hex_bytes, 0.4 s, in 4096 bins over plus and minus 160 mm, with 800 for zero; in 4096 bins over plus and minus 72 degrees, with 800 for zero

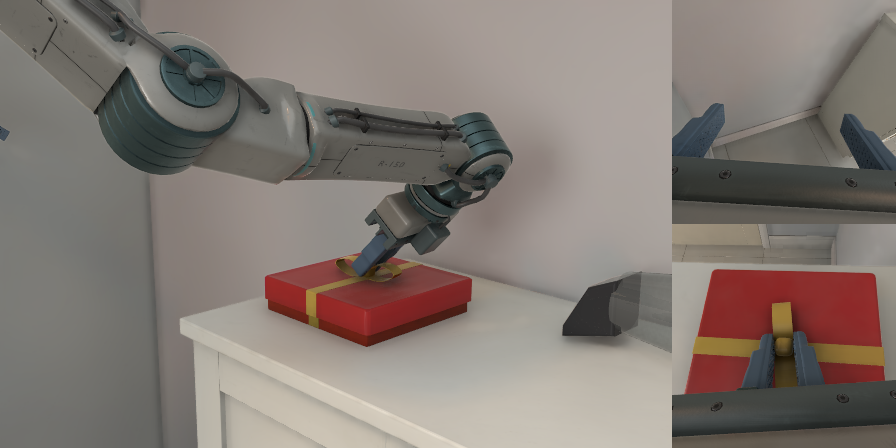R 42 274 986, -53 73 43, 64 0 77, 18. L -611 163 1463, 82 54 17, 27 -11 -96, 110. Camera 1138, 0 22 98, 100 0 0

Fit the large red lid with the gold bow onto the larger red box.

8188037E88097FA807A3F800800800800800800000
